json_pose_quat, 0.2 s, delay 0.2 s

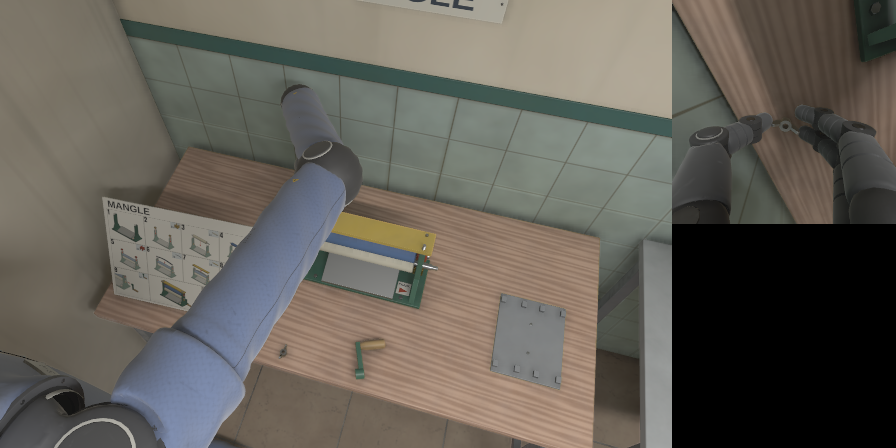R 960 -89 833, 0 0 -100, -94 35 0, 31, tips 0 -27 176, 15 23 176, -15 31 178. Base. Camera 104 -502 2125, 49 20 -85, 34 -94 -2
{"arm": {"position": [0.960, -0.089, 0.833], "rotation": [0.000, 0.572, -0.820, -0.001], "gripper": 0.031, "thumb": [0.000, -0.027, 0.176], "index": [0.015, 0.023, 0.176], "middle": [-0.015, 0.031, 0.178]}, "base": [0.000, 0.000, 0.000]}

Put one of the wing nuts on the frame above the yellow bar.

{"arm": {"position": [0.954, -0.087, 0.925], "rotation": [0.001, 0.694, -0.720, -0.003], "gripper": 0.017, "thumb": [0.000, -0.021, 0.174], "middle": [-0.015, 0.023, 0.176]}}
